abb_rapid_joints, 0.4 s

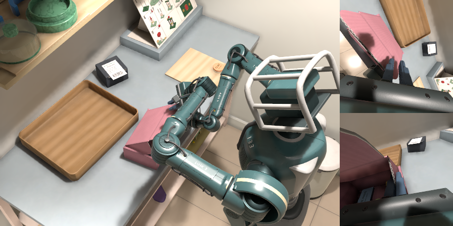R joints 80 39 -124 119 -18 -85 123, 511 -161 958, 97 -2 -23, -4 -100 -6, 2. L joints 96 -4 -90 93 58 -94 140, 466 -112 1087, 62 1 -79, 55 -72 43, 14. Torso joints 445. Base. Camera 63 827 2290, 25 -58 -77, -91 -42 1
T_ROB_R: MoveAbsJ [79.7,39.0,-124.3,119.1,-17.6,-85.4,123.1], vmax, fine, tool0;
T_ROB_R: g_MoveTo 2.5;
T_ROB_L: MoveAbsJ [95.9,-4.3,-90.0,93.0,58.1,-94.2,140.4], vmax, fine, tool0;
T_ROB_L: g_MoveTo 14.0;
Set_torso [445.4];
Set_base [0.0,0.0,0.0];

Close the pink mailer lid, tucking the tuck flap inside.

T_ROB_R: MoveAbsJ [79.6,39.0,-124.3,119.0,-17.8,-85.4,123.4], vmax, fine, tool0;
T_ROB_R: g_MoveTo 4.1;
T_ROB_L: MoveAbsJ [94.2,-5.1,-94.6,98.3,51.2,-95.3,147.6], vmax, fine, tool0;
Set_base [0.2,-0.1,0.0];
